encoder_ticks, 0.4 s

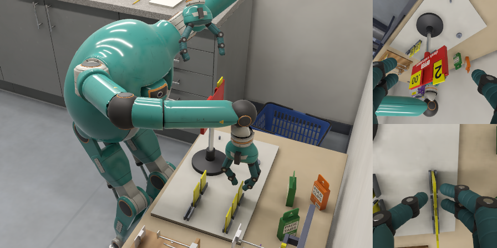R joints 124 57 -89 72 104 -85 26, 629 -193 88, 6 1 -100, 97 25 6, 16, tips 0 -18 146, 12 15 147, -12 15 147. L joints 156 62 -67 121 -69 83 156, 355 -3 330, 46 -32 -83, 58 82 1, 99, tips 0 59 146, 12 -57 147, -12 -58 147. Torso joints 386. Base. Camera 1061 -1018 985, -48 64 -60, 79 61 0
3455,2701,1040,2871,3230,1075,2346,16,0,-18,146,12,15,147,-12,15,147,3820,2756,1287,3430,1267,2991,3826,99,0,59,146,12,-57,147,-12,-58,147,386,0,0,2048

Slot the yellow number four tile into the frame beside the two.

3467,2704,1011,2881,3243,1097,2349,0,0,-9,146,12,5,147,-12,7,147,3826,2755,1289,3425,1270,2996,3824,100,0,59,146,12,-58,147,-12,-58,147,384,0,0,2048
